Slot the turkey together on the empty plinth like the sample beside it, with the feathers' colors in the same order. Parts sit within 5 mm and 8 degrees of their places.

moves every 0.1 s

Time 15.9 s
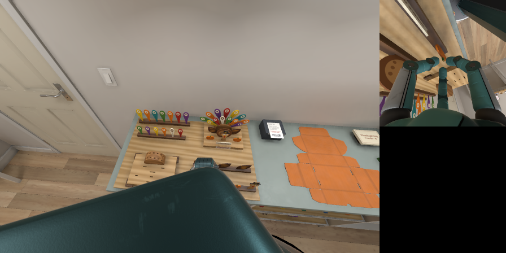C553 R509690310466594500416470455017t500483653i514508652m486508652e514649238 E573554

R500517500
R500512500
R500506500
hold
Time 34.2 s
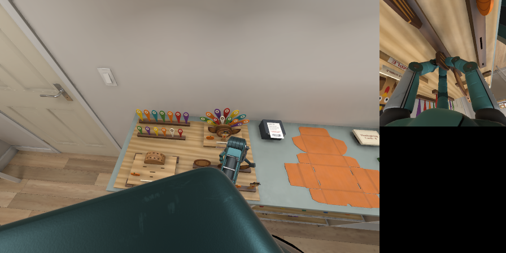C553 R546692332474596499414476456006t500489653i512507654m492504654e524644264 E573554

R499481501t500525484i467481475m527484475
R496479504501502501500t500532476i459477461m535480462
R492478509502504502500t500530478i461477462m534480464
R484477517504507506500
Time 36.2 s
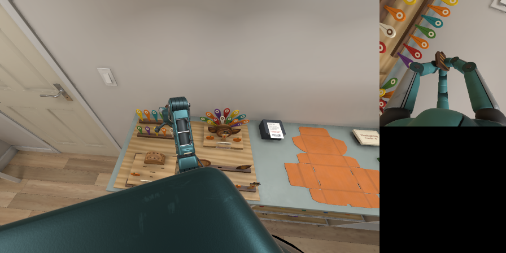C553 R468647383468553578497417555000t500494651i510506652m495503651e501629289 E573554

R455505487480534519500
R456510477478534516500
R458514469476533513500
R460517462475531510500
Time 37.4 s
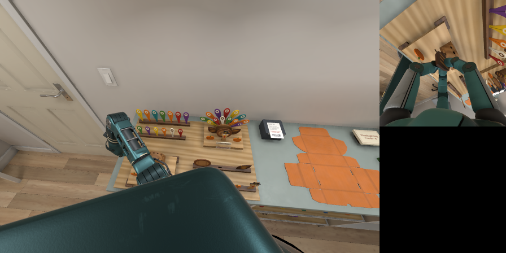C553 R430673335521597510586476545000t500494651i510506652m495503651e474620286 E573554

R508530487494502497500
R508523493497500498500
R507516497
R504508499
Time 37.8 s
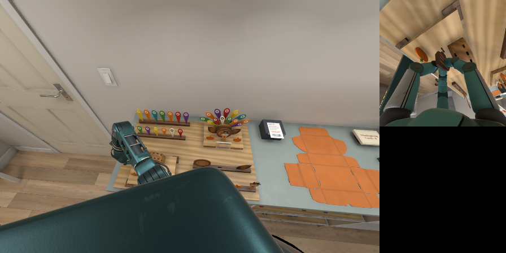C553 R433686329526597501586476544000t500494651i510506652m495503651e475622285 E573554

hold
R500499501500500500500
hold
R500500500
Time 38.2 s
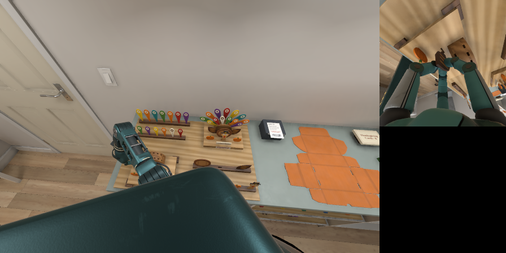C553 R434686329526597501586476544000t500494651i510506652m495503651e475622285 E573554

hold
R499504500501502498500
R499507500502503496500
R499508500502502496500
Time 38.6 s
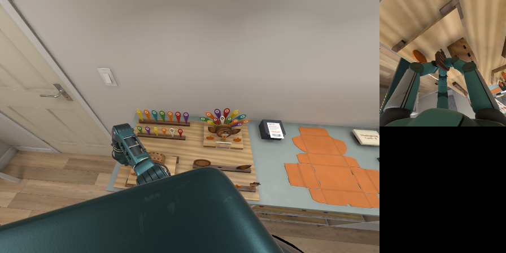C553 R434688329530595502587472541000t500494651i510506652m495503651e474621285 E573554

R499508499
R499506500
R500505500
hold
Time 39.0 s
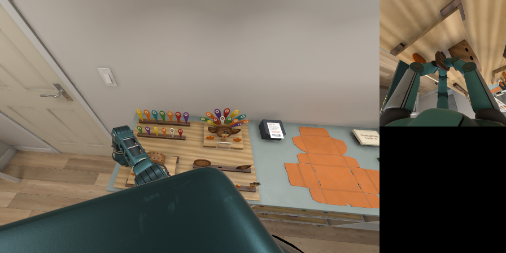C553 R433691329531595503587471541000t500494651i510506652m495503651e473620285 E573554

hold
R500501500
hold
hold
R500504500
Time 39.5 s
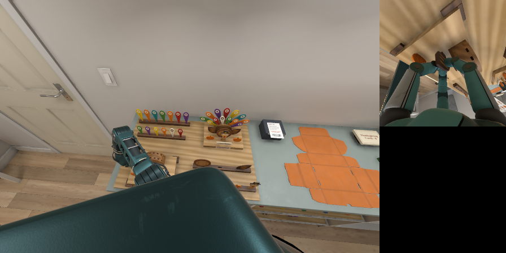C553 R433691329531595503587471541000t500494651i510506652m495503651e473620285 E573554

R501508500
R501508500
R501507500
R500505500
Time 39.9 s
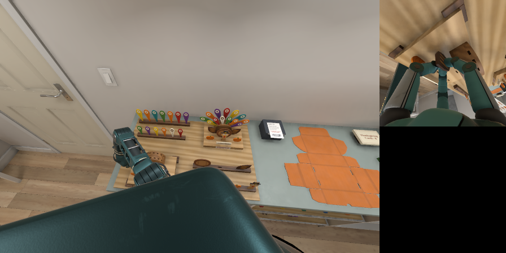C553 R433694329531595503587471541000t500494651i510506652m495503651e472619286 E573554

hold
R501502500
hold
R501501500t500528479i462478463m534481465
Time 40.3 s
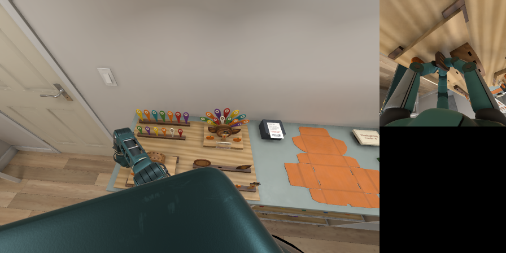C553 R433694329531595503587471541000t500494651i510506652m495503651e472619286 E573554

Rt500520486i470482475m526485476
R501500500t500503497i488493492m507496493
Rt500491501i503502499m492505500
R500499500t500489502i505503500m490506501
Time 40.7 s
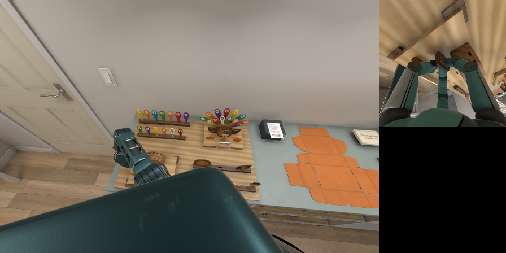C553 R434694329531595503587471541005t500489651i512507652m492505650e472619285 E573554

R500495500t500489502i506503500m490506502
R501490500m493504502
R503483499499502500500t500499500i501501500m498501501
R506477499498503500500
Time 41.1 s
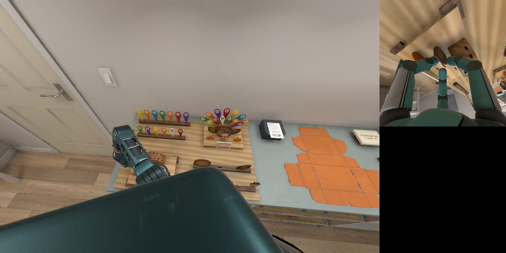C553 R434689329530595501587472540020t500481652i516509652m484509653e473621285 E573554

R515472500497507501500
R526471501496511503500t500501500
R540475504496516504500
R552481507497520505500
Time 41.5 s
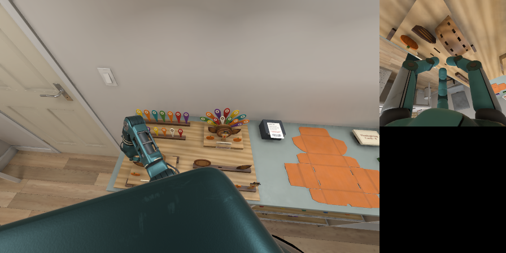C553 R448677330525597491595478523019t500483652i515509652m484509653e482627284 E573554

R558488508498521506500m501500500
R558493508499521506500
R558496507501521506500
R558497505503521505500
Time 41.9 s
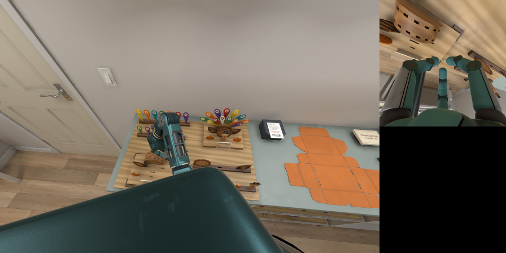C553 R473674334510598486599488492018t500483652i515509652m485509653e499635281 E573554

R558498503504521505500
R558499502504520505500
R558499500505520504500
R557500498506519502500
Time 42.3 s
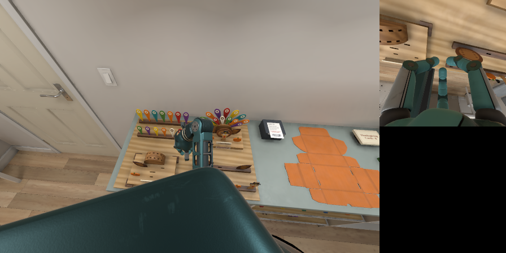C553 R498674335499600492592498461018t500483652i515509652m485509653e513640273 E573554

R550504496505516501500
R542508496504513499500
R532513498503509498500
R522516499501505498500
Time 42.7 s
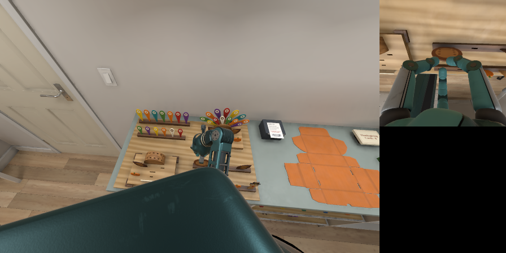C553 R515678334498600497584500445018t500483652i515509652m485509653e519643266 E573554

R511518500500502498500
R503519500
R500517499
R499512499
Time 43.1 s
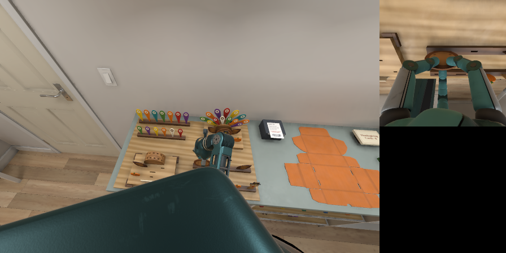C553 R517685334500600497583499445018t500483652i515509652m485509653e519644264 E573554

R499506500
R500502500
hold
hold
R500501500t500502500i498499500m503499500
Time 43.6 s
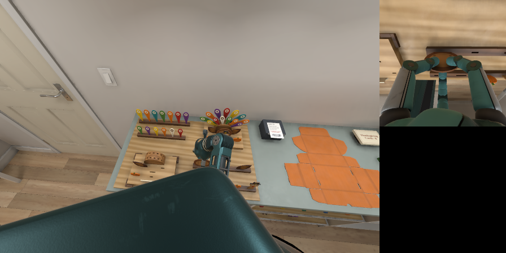C553 R517686334500600497583499445018t500483652i515509652m485509653e519644263 E573554

Rt500504500i496498500m504497500
Rt500504500m505497500
Rt500504500i496498500m505497500
R500498500t500504500i496498500m505497500
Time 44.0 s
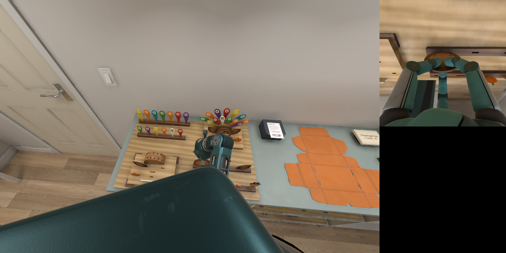C553 R517687334500600497583499445009t500487652i512507652m489506653e519644263 E573554

R500496500t500505500i496498500m501500499
R500492500t500499500i495497500
R500488500i495497500
R500484500i495497499m501499499
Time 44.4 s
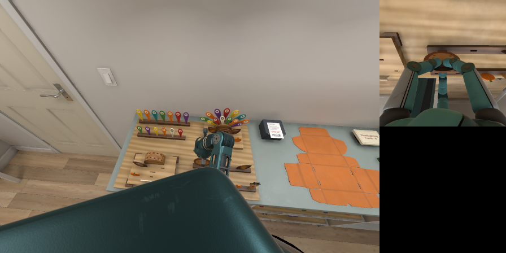C553 R517683334500600497583499445007t500487653i508505653m488507653e519644264 E573554

R499482500t500514494i485492490m516491491
R493482501t500526485i473484476m530483477
R485483502499500500500t500532477i465480463m539478463
R473487503498501499500t500528479
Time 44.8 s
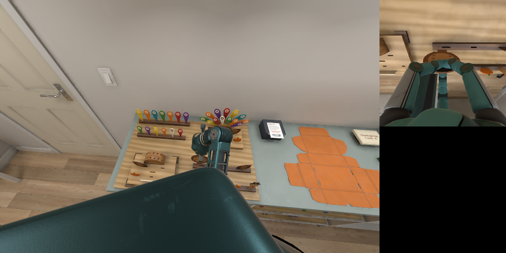C553 R512675335500600497583498444000t500494650i505503651m490506652e519643266 E573554

R462491504i467481465
R452494502499500499500m537479464
R446496500499500499500
R444498497
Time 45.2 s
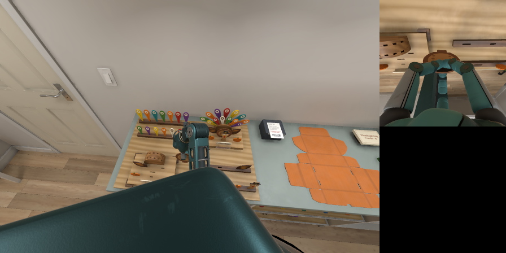C553 R491673335502600495583495444000t500494650i505503651m490506652e512642269 E573554

R444499494
R444500491
R446501489501500501500
R450502487
